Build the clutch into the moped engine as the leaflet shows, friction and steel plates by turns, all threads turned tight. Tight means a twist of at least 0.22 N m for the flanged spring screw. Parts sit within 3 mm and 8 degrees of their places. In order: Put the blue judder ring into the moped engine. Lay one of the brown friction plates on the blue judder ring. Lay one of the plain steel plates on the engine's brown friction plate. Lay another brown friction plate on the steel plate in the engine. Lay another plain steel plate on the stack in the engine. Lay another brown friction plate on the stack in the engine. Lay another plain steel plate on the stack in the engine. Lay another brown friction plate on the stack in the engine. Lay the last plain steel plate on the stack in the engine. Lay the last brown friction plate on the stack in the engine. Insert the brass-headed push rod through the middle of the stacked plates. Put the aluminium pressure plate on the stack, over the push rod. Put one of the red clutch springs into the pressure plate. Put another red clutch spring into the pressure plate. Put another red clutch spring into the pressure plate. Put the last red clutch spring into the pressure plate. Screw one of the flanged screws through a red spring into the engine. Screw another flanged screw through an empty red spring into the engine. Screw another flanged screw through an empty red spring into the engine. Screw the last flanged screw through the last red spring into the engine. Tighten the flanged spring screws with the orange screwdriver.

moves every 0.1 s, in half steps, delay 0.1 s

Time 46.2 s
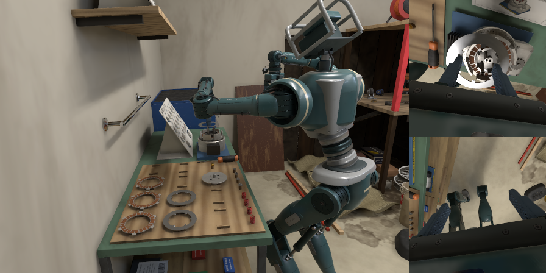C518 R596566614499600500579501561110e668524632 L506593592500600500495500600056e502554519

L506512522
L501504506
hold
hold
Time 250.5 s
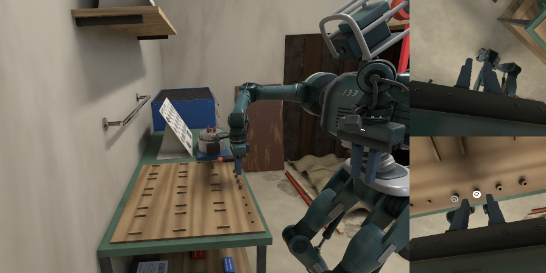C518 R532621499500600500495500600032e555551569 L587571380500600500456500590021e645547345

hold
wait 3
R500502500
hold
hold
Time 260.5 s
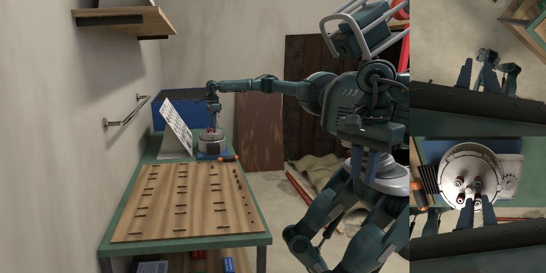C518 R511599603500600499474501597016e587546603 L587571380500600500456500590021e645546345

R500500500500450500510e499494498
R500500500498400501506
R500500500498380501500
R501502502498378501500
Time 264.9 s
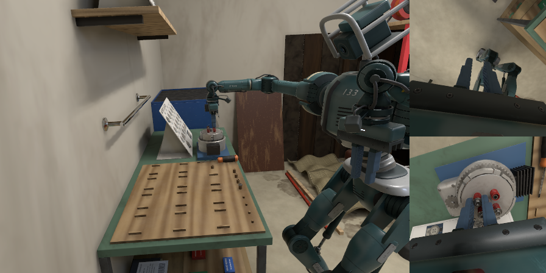C518 R512600603500600499492499400016e587546604 L587571380500600500456500590021e645546345

R498498501502622499500
R498498501503624501500e502492499
R498498501503624501500
R498498501502622499500
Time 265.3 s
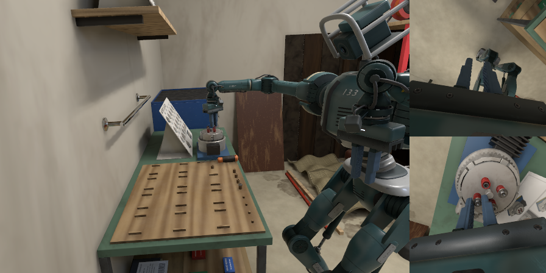C518 R512600603500600500411500454016e587546604 L587571380500600500456500590021e645547345

R498498501500622500500
R498498501502622499500
R498498501502622499500
R498498501502624499500
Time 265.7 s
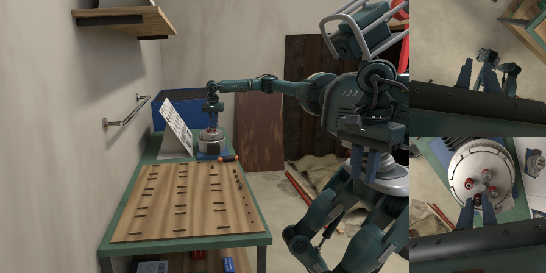C518 R512600603500600500405500530016e587546603 L587571380500600500456500590021e645547345

R498498501500624500500
R498498501502614499500e499494498
R498498501500572500500
R498498501501528502500
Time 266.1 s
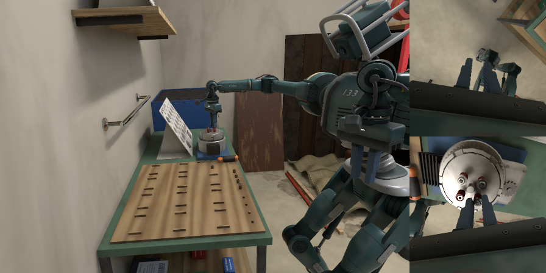C518 R512600603501600499463501593016e587546603 L587571380500600500456500590021e645546345

hold
hold
R500500500500448500510
R500500500498398501506
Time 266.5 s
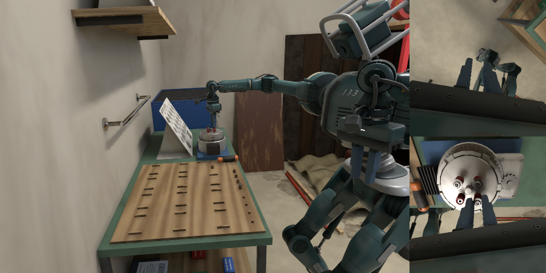C518 R512600603500600500471500596016e587546603 L587571380500600500456500590021e645546345

R500500500498378501500
R500502500499378503500
R500500500499378503500
R501500502500378500500e499494498
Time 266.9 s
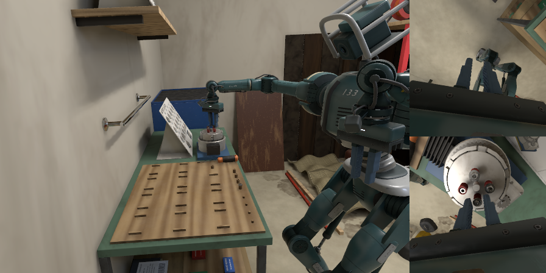C518 R511600603500600499408500539022e587546604 L587571380500600500456500590021e645546345

R500500500500378500500
R499500498498378501500
R500502500498378501500
R501500502499378503500
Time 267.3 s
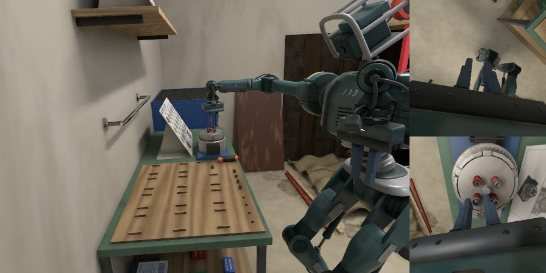C518 R511600603500600499407500462022e587546603 L587571380500600500456500590021e645546345

R500498500499378503500
R500500500500378500500
R500500500500378500500
R500500500498378501500e502494499
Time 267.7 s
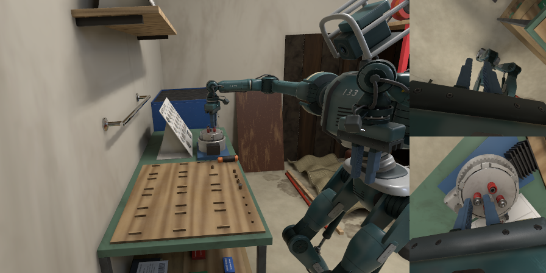C518 R511600603500600500483500401022e587547603 L587571380500600500456500590021e645546345

R500500500498378501500
R500500500498378501500
R500500500500376500500
R500500500498376501500
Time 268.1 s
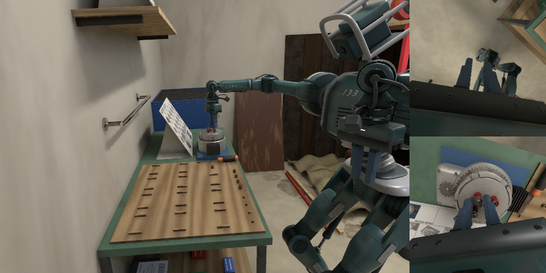C518 R511600603500600499558500418022e587546603 L587571380500600500456500590021e645546345

R500500500498378501500
R500500500498378501500
R500500500498378501500e502494499
R500500500500378500500
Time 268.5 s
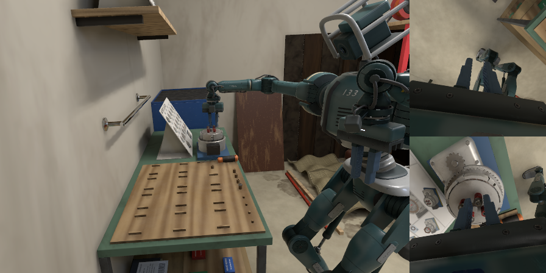C518 R511600603500600499600500495022e587547603 L587571380500600500456500590021e645546345

R500500500501378502500
R500500500498378501500
R500500500498378501500
R500500500500386500500
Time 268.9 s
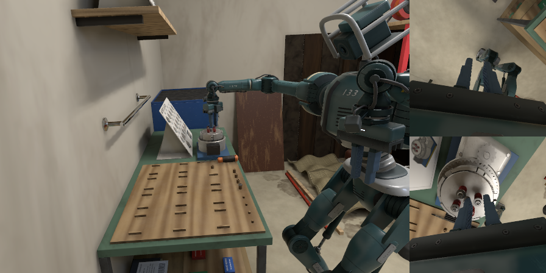C518 R512600603500600500566500575022e587546604 L587571380500600500456500590021e645546345

R500500500500428500500
R500500500500480500489
R500500500500544500500
R500500500500596500500
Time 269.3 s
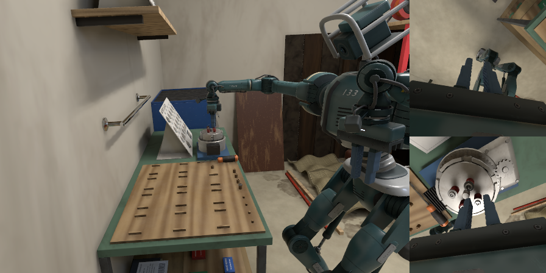C518 R511600603500600500520500598018e587547603 L587571380500600500456500590021e645546345

R500500500502620499500e499494498
R500500500502622499500
R500500500500622500493
R500500500500622500500
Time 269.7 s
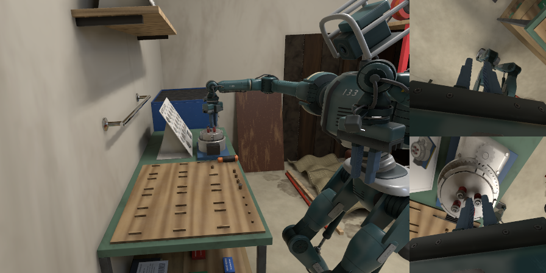C518 R512600603500600500583500556016e587546603 L587571380500600500456500590021e645546345

R500500500500622500504
R499500498502622499500
R499500498502622499500e496494498
R497500499500622500500
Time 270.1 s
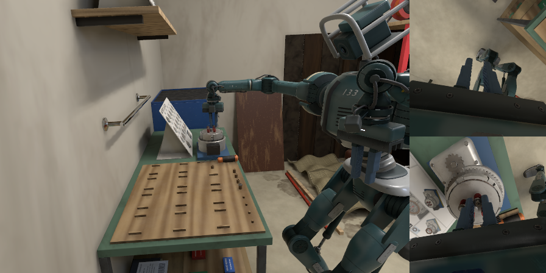C518 R512600603500600500591500460016e587546603 L587571380500600500456500590021e645546345

R497500499500622500500
R497500499500622500500
R497500499502624499500
R497500499502624499500
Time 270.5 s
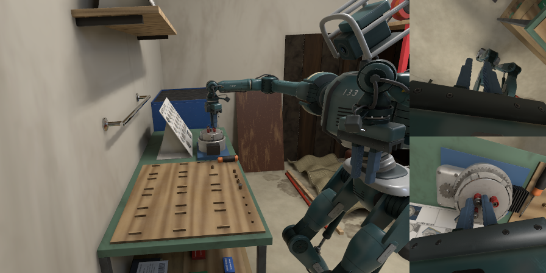C518 R512600603500600499525499403016e587546603 L587571380500600500456500590021e645546345

R498500501503622501500
R498500501503622501500e504492500
R498500501503622501500
R498500501502622499500
